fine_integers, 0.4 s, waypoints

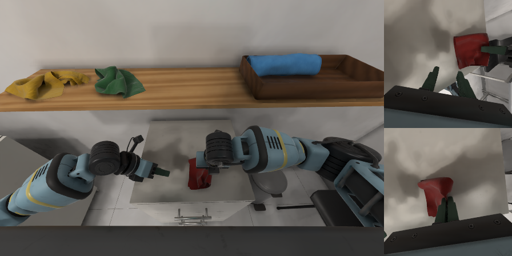R 412 -68 828, 21 1 -98, 0 -100 -1, 3. L 386 116 838, 14 -58 -80, -43 -77 48, 43. Base. Head 0 49. Camera 186 0 1323, 66 0 -75, 0 -100 0
41235,-6826,82812,-31119,-38,-3289,265,38650,11606,83763,24903,-5062,3614,4321,0,0,0,16,8514

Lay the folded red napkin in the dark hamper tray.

40317,-5679,91024,-31125,-44,-4011,329,38651,11629,83748,24904,-5064,3616,4321,-15,2,-1,23,8494
